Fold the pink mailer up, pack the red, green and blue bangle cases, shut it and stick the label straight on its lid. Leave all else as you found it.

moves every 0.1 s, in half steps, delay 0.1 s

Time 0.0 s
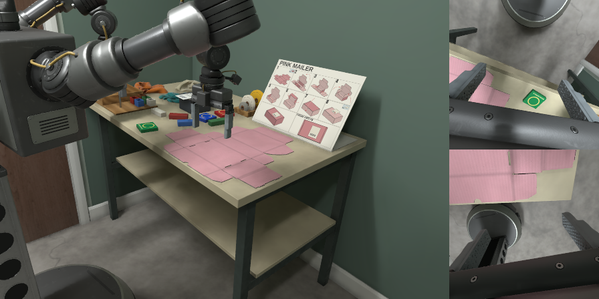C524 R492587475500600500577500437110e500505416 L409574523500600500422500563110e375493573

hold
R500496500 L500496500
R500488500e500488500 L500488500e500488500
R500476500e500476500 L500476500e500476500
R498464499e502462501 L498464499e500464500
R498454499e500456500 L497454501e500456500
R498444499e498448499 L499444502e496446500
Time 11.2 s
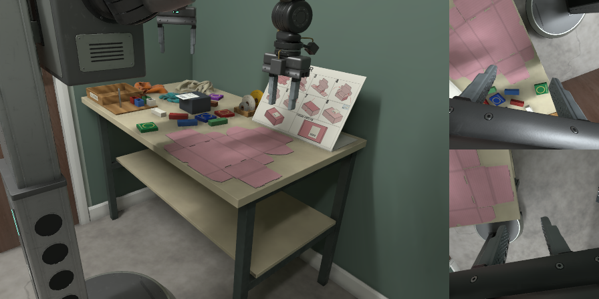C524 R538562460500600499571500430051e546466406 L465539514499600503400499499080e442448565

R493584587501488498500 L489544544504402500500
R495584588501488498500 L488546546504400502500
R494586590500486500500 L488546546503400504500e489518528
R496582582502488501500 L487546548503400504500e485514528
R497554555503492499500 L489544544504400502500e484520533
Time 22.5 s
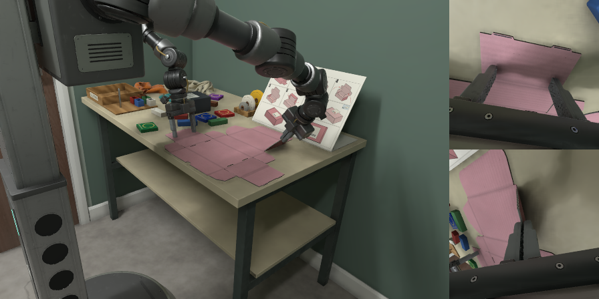C524 R558617535469581550554558439002e532529463 L465626561517597480576500565080e410523602

hold
hold
hold
R496496491508500493500
R492482486523498487500
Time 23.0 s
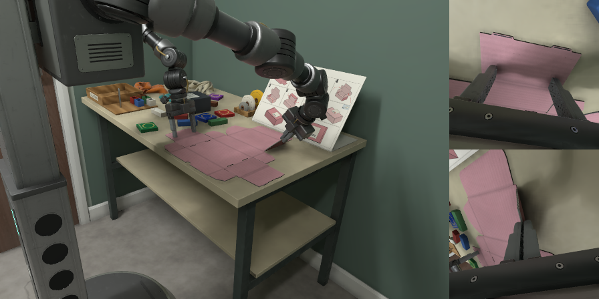C524 R558617534469581551554559439002e532530463 L465626561517597480576500565080e410523602

R490466485534498484500e561510356
R491460484535496485500e534524371
R486450481546492479500e521536361
R477442471561486472500e508542347
R468434462570482468500
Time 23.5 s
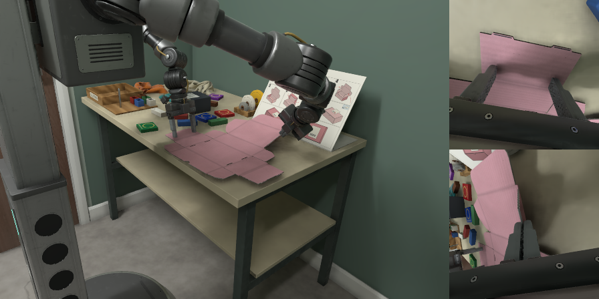C524 R555608530480566573565565459002e542533433 L465626561517597480577500564080e410523602

R461434454576478466500
R458444452573472467500 L500514500
R454456452569466465500
R452466451566462463500
R448474449565458460500
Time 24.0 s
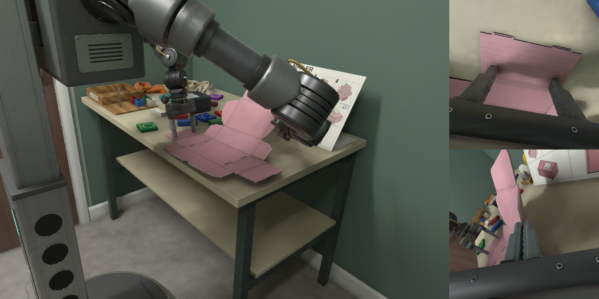C524 R547595520477525594584555506002e538544405 L465626561516597480578500563080e410523602

R445484447560456458500
R439492448553458449500
R436500447550460446500
R432506445548460442500
R430518445547464439500
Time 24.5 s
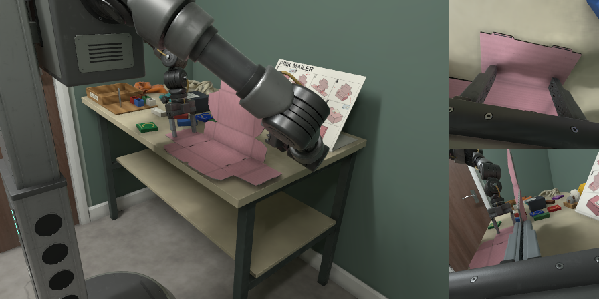C524 R533590505447491584585499553002e534549403 L465626561516597480578500563080e410523602

R430530448545472435500
R433540452542480436500
R440542460536486442500
R450544470529492452500
R460544478527496460500
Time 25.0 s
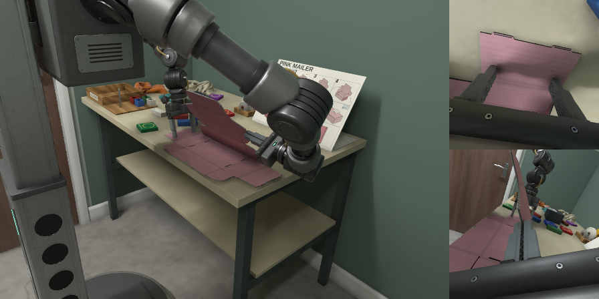C524 R518597492429494570559440554002e536547404 L465626561516597480578500563080e410523602

R467544482524498465500
R467542484523500467500e499504513
R485520503501490478500
R507488524470476493500
R526462544447464501500
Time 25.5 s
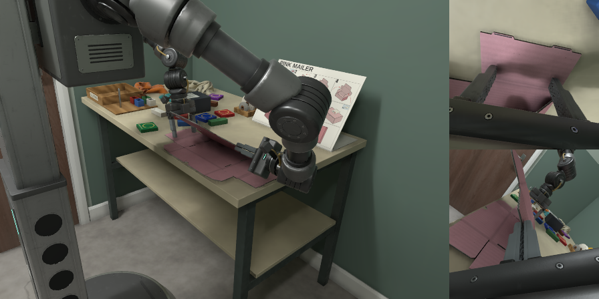C524 R513603488426501567540421546002e537546406 L465626561516597481577500563080e410523602

R530454549441462504500
R532460550446462507500
R530470549454464509500
R530478546459466512500
R530478546461470513500
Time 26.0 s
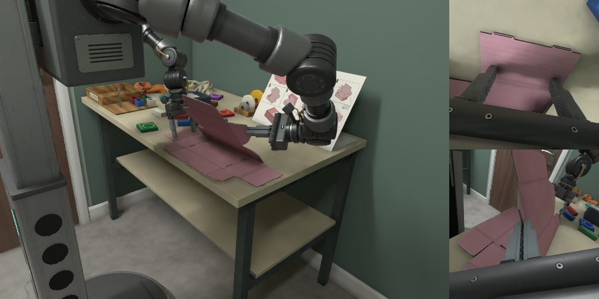C524 R521594497409519536523450584002e545529427 L464626561516597481577500564080e410523602

R530482541468490521500
R527488533476520532500
R529498525481544540500
R533502523481554542500
R536504526478554540500
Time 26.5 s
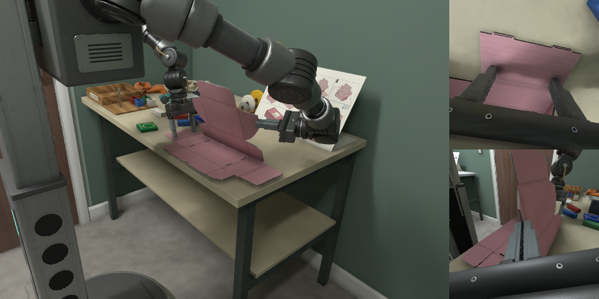C524 R529590504408503540538475589002e539538439 L464626561516597481577500564080e410523602

R537504532470550538500
R537506536465546538500
R537508536464546537522
R533510532468534530500
R527510526476518523500
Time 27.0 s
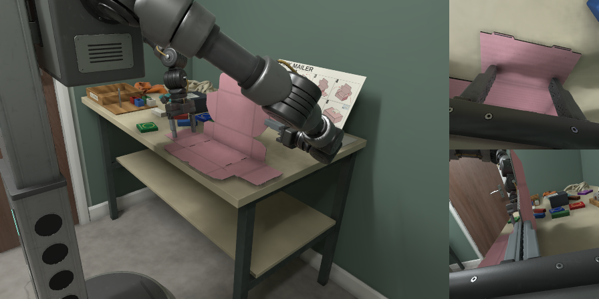C524 R537590509430490571570509571002e536547424 L464626561516597481577500564080e410523602

R532510499483506514500
R541514463485502503500 L500512500498500499460
R533516445473506492500 L506496497500498500460
R503520449452508483500 L514472492500498500460
R475522454436508476500e531434389 L527456480500498500461
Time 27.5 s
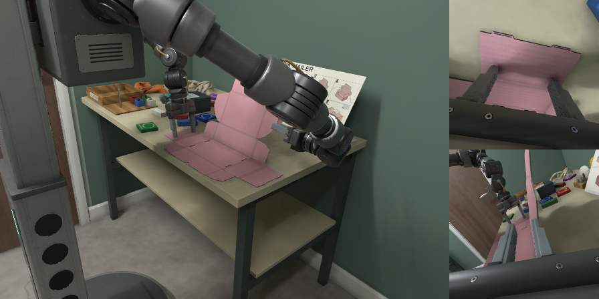C524 R545593505438502579576528559024e538546419 L465625561516597480577500564069e410523602

R460524448423508469500 L549466461
R454526443415508465500 L572490439e577504460
R456528439411510463500 L590508428498500499500e593514444
R451528444415506463476 L593512426e592516436
R423526467431494464500 L593512426e585518433
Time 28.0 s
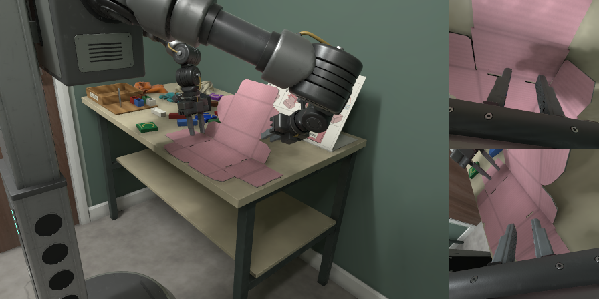C524 R535599492454565560589536529024e544529397 L480621549517596480576500565038e423522595

R389526494448480467500 L586512431e577520430
R370524517464470471500 L565520449499500497500e557520442
R366522529473466474500 L541528468
R365522533477464476500 L518526487
R365522533479464477500 L505520496
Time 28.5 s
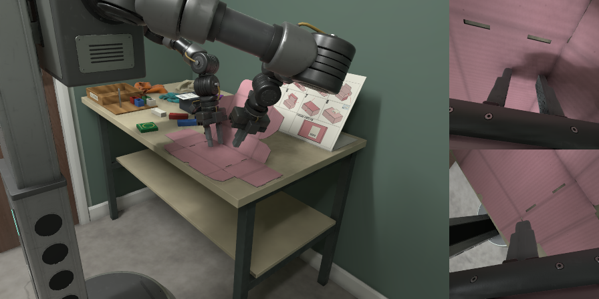C524 R508605493467591524591523535000e547526416 L497626536518596479576500565038e440527581

R368520533478466479500e459504678 L498518499
R368520533478466479500e442482697 L498522499
R372520534478464479500e418464708
R382526531479466480500e396464694
R406546526484474484500e398490645
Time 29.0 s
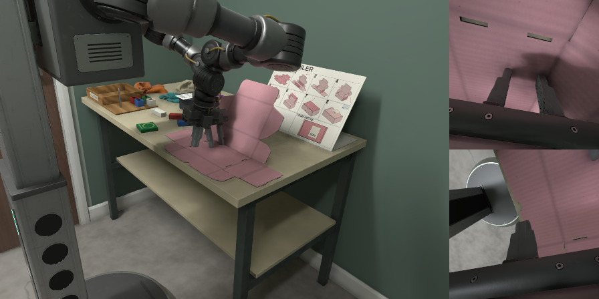C524 R476610500482598499581515557000e536525460 L497626536518596479576500565038e440528579

R439562516490482490500e416522586
R473546508 L498524499
R492520502498496499500
hold
hold
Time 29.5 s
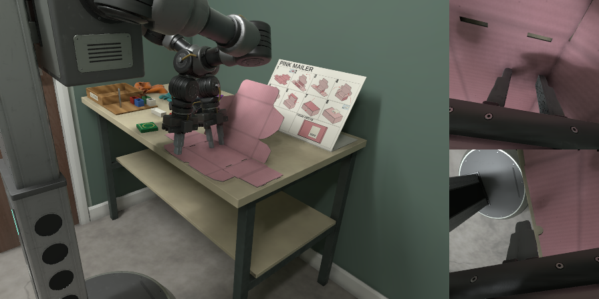C524 R464619503490599491575514565000e519527481 L497626536518596479576500565038e440528579

R504502502
hold
hold
R505500503
R505500503
hold
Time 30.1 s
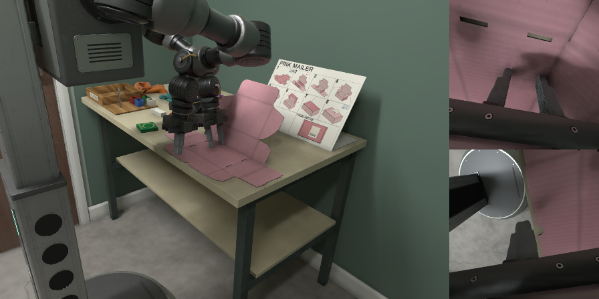C524 R464619503490599491575514565000e519527481 L497626536518596479576500565038e440528579

hold
R503532499
R504556500
R512552507
R521520516
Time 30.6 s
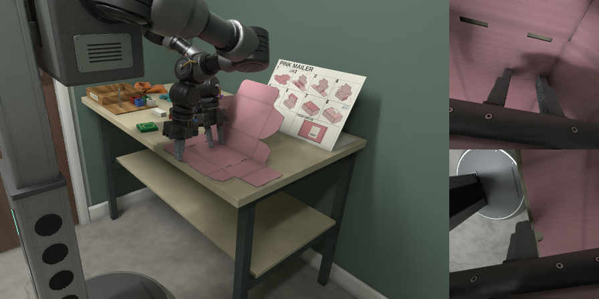C524 R465626503490599491575514565000e518530480 L497626536518596479576500565038e440528579

R519492515498500504500
R517478511497500505500
R516468513496500507500 L498524499499500502500
R517466514494500506500
R520466518494502506500 L496524498
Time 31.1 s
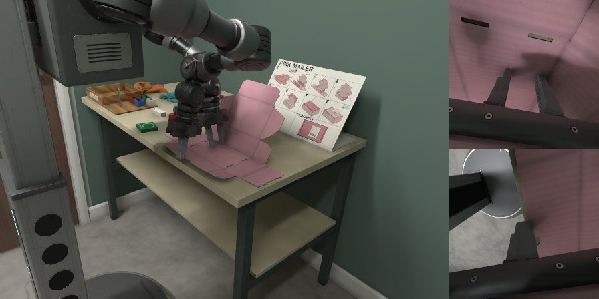C524 R466623504485598487574520565000e519530479 L497626536518596479576500565037e440528579

R516468516
R504480497513500489500
R492496473532500474500e508498493
R504520447552500467500e517524468
R522538435564500471500e529554434
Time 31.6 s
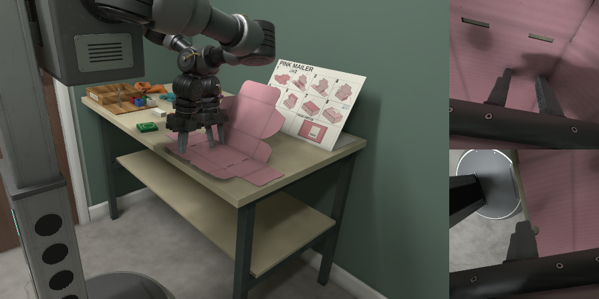C524 R467619503493600497575507566000e521526479 L498626536518596479576500565037e441528579

R537544441561498476500
R541540454549496481500
R531524476530498487500
R516510491
hold
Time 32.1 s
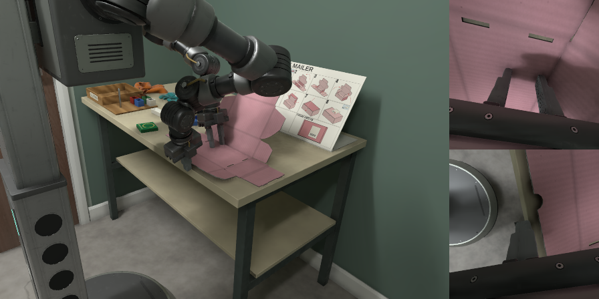C524 R474627491509593536572469562000e529539459 L498626536518596479576500565037e440528579

hold
hold
hold
hold
R502500501
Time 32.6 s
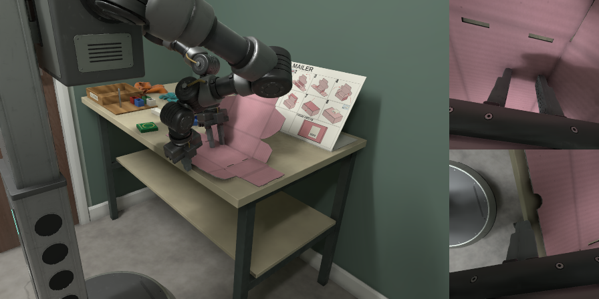C524 R474627491509593536572469562000e530540458 L498626536518596479576500565037e440528579

hold
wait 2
R510502508
R515502515500498500500
R522500519
R522496519
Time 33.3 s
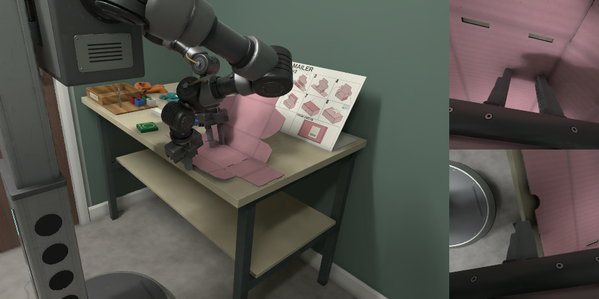C524 R475627492509593536572469562000e530539457 L498626536518596479576500565037e441528579

R522480519501500498500
R522460519e506460526
R530446528e513442530
R541446538499500502500
R555458553495502504500
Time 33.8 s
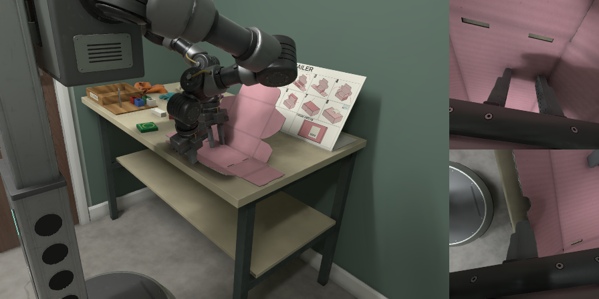C524 R479620495509593535571469563000e533532460 L498626536519596479576499565037e441528579

R570472564492502510500
R575496566487502516500
R573512558485500519500
R560524549486500517500
R543528533489500512500
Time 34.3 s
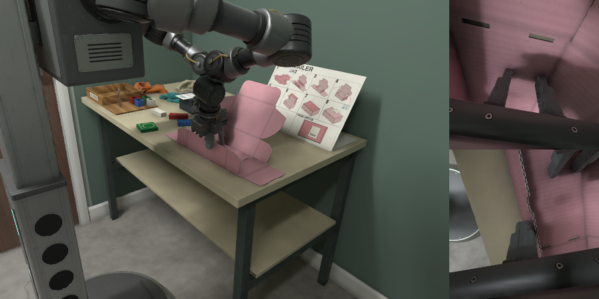C524 R492614507499596527574482565000e539521456 L498626536519596479576499565037e440528579

R504502500e500492504
R474470468500502500500e507478499
R476444444502500501500
R508436436501500507540
R560446441503500515540
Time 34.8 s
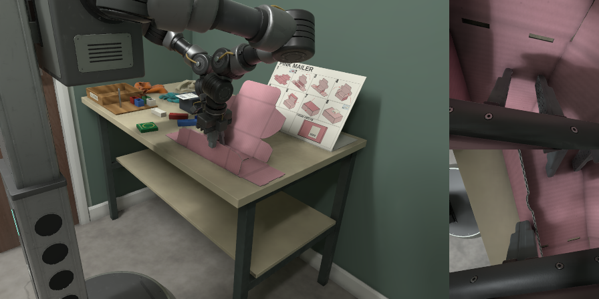C524 R492612506494597523574489566000e541518455 L498626536519596479576500565037e440528579

R599468449505500523540
R623492458508500527540e536482347
R636508465509500530530e520490367
R636518472511500529500e508500402
R634524480511500529500
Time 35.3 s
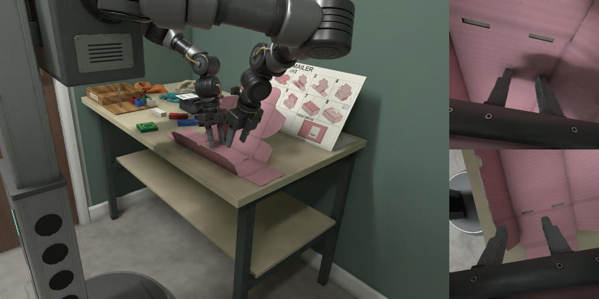C524 R514605493477593527575500566059e550511424 L498626536518596479576500565037e440528579

R617542507511500529500
R593560538511502529500
R566578566511502526500
R545580577509502521500
R523558558507502513500
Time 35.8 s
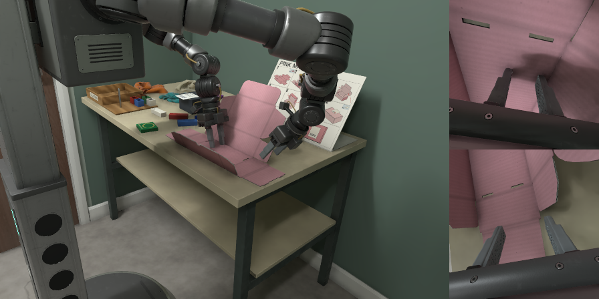C524 R541616497455582536574512566061e548520426 L498626536518596480576500565037e440528579

R507528529
hold
hold
hold
hold
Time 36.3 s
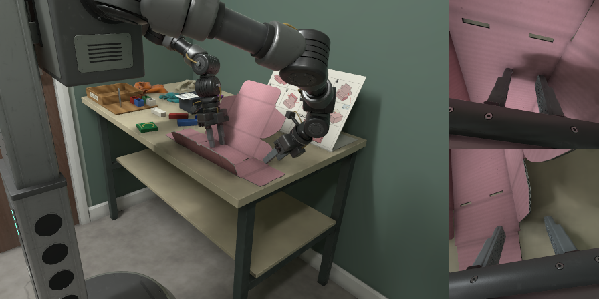C524 R543623504451578539574514566061e544528437 L498626536518596479576499565037e440528579

hold
R501504503
hold
hold
hold
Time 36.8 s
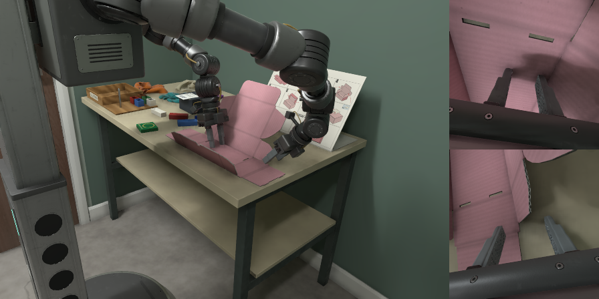C524 R543623504451578539574514565061e544528437 L498626536518596479576500565037e440528579

R477494513e507488499
R454486521499498502500
R444478499498498499500
R447476471497498494500
R440476465494498481500
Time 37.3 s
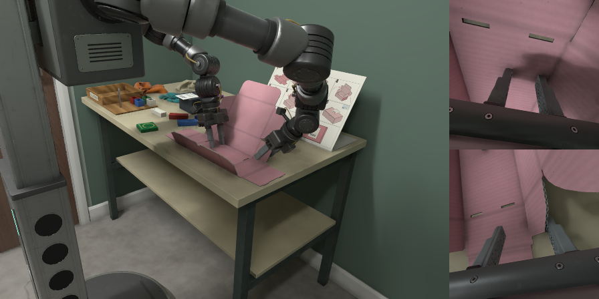C524 R535620505452579538574514566061e545525435 L498626536519596479576500565037e440528579

R428478481489498471500
R424482513485498465500
R429490538480496462500
R446500561478496465500
R464508574475498470500e463484642
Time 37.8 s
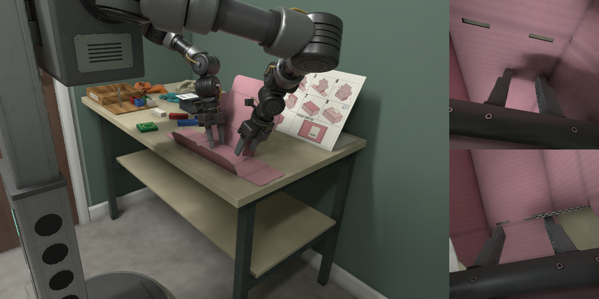C524 R518616505474593527575501566061e547519432 L498626536518596479576500565037e441528579

R487518573478500481500e457492629
R502522563486500488500
R509518537
R505506512498498499460
R495492472504500505460
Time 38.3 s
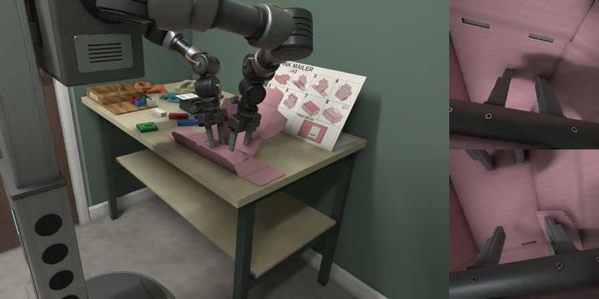C524 R516619519486598516575500566061e539518457 L498626536519596479576500565037e441528579

R489486441510500508460
R493498412513500505460
R507516396516500500460
R527518380517500493500e531508355
R542508377519500490500e525494343
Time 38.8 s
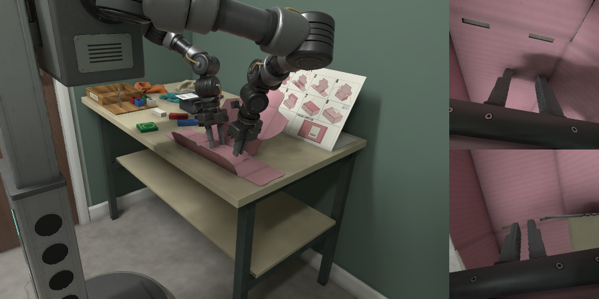C524 R515619501484596525575495566005e546519439 L498626536518596479576500565037e440528579

R528500378520498484500e512498338
R496502386522498480500e494514344
R449508415521500478500e481538380
R421512448519502478500e474556427
R428514499
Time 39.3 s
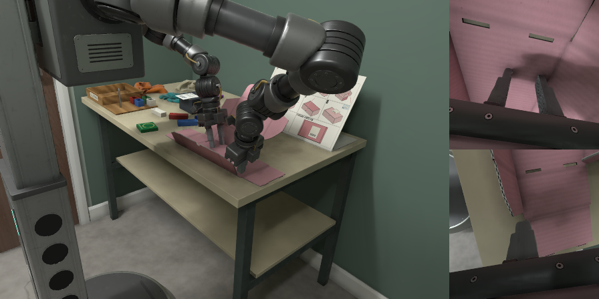C524 R513620475499591541572472564000e547521403 L498626536518596480576499565037e440528579

R462510536502500496500
R509498555492500507500
R538488551483500514500
R547480555477500521500
R534482567471502523500
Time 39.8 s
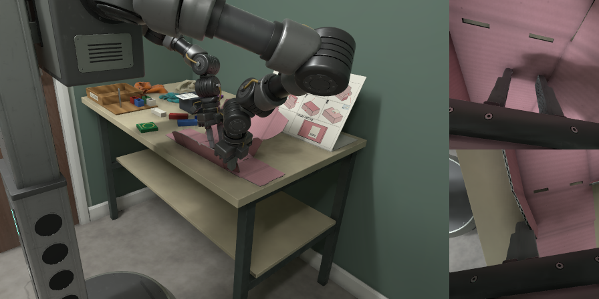C524 R510619483497592538572476565000e547525411 L498626536518596479576500565037e441528579

R511484579471502520500e500460630
R486488584473502517500e488472635
R460494574480502512500e478488620
R440502556486500504500
R435510531492500498500
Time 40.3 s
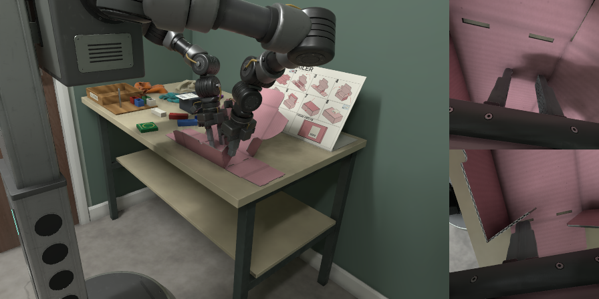C524 R507617500484597519575500566000e546517439 L498626536518596479576500565037e441528579

R441514511495500497500
R463512500496500498500
R490506501498500499520
R527496505502500501500
R549490515504500505500
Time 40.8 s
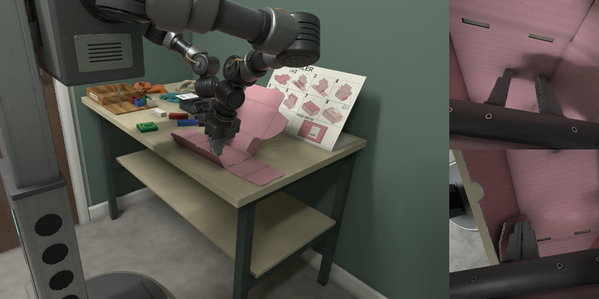C524 R498618502486598515575500567007e542520450 L498626536518596479576500565037e441528579

R544504536504500505500
R524524556503500504518 L492518498499500502523
R509536562 L482490504498498499500
R507536558502500501500 L467460514496496498500
R507532541504500502500 L443446546494496494500
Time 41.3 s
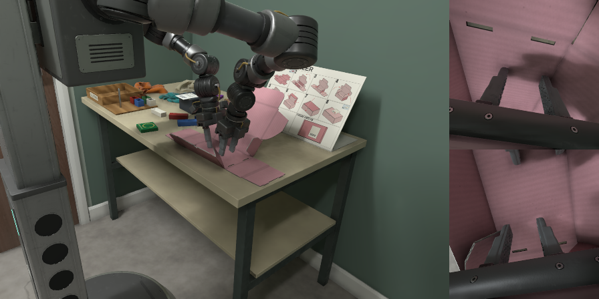C524 R505622513483597518574501567038e541521452 L496625536518596479575500566056e440527580

R507526524505500503500 L417456576489498492500
R509518509 L404478596480500491500e362482598
R502516505 L411488604471500491500e356486583
R499518502 L438498610463498489500
R500524500 L475512605461498488500
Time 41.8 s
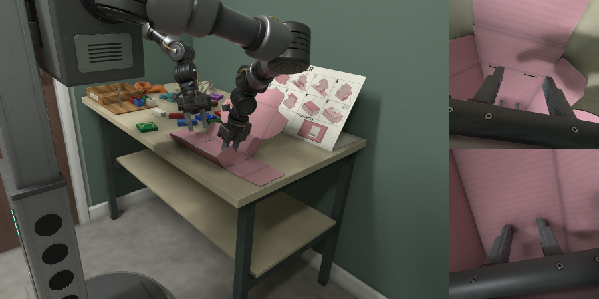C524 R507626517482596520574500567038e538525455 L477616556525590465574505567060e414522600

Re495512502 L532530579466498488500
L576542553474498490500
R500524500501500503500 L572534523485498494500
hold
hold
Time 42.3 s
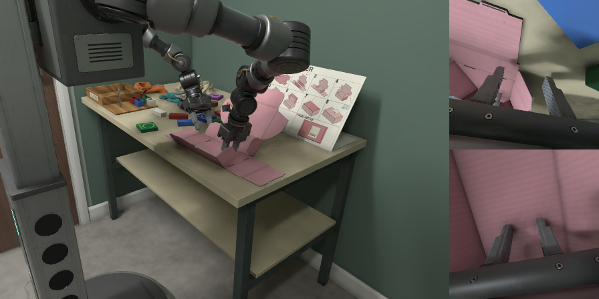C524 R507626517481596520574500567038e538525455 L485623570533578447574514566060e411529599

hold
hold
hold
hold
L507504504
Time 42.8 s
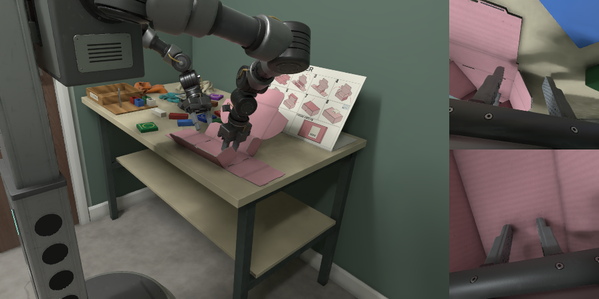C524 R507626517481596520574500567038e538525455 L485623570533578447574513566060e411530599

L507506504
L507506504
hold
hold
hold
L516496479
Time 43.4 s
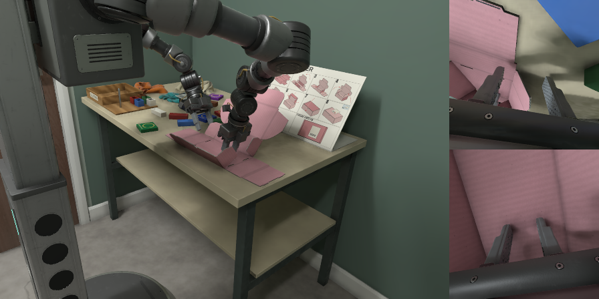C524 R507626517481596521574500567038e538525455 L485623570533578447574513566060e412530598

L524490461
L502484458
L468480471
L455478466508500502500e458478527
L463478450516502504500
